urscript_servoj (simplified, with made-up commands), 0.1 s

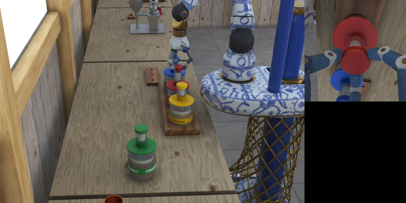R joints -82 -20 -82 140 -29 46 40, 326 -44 1004, 0 -1 -100, 95 -32 0, 41, tips 0 -29 146, 25 14 145, -24 14 145. Torso joints 578. Base. Camera 525 1693 1749, -4 -88 -47, -100 4 0
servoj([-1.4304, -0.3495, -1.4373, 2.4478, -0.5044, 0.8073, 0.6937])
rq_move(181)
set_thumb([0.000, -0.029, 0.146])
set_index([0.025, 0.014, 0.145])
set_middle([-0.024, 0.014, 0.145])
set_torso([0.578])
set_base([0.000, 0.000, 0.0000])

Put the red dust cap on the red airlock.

servoj([-1.4607, -0.3434, -1.4751, 2.4554, -0.5066, 0.7852, 0.6922])
rq_move(208)
set_thumb([0.000, -0.017, 0.142])
set_index([0.011, 0.005, 0.139])
set_middle([-0.012, 0.007, 0.140])
